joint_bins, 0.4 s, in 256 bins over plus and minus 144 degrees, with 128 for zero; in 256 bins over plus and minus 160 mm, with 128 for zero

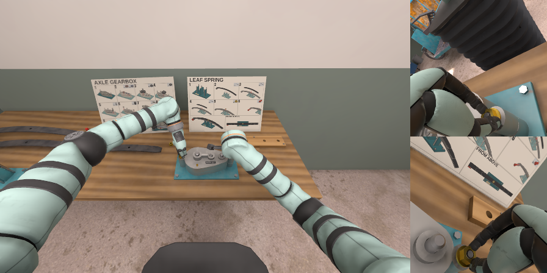R joints 39 19 -35 108 54 -140 120, 489 -119 89, 0 0 -100, 90 -44 0, 0, tips 3 32 102, 14 48 104, 6 38 53. L joints 74 32 -66 59 151 -117 -71, 487 100 90, 0 -1 -100, 87 50 0, 4, tips 19 -27 104, 13 -50 105, 6 -37 53. Torso joints 280. Base. Head 0 41. Camera 124 -2 589, 69 0 -73, 0 -100 0

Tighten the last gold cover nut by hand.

129 135 125 131 129 141 116 30 126 107 134 125 148 135 128 127 134 126 131 130 133 124 138 134 20 129 144 134 126 114 133 128 128 128 128 128 128 128 128 128
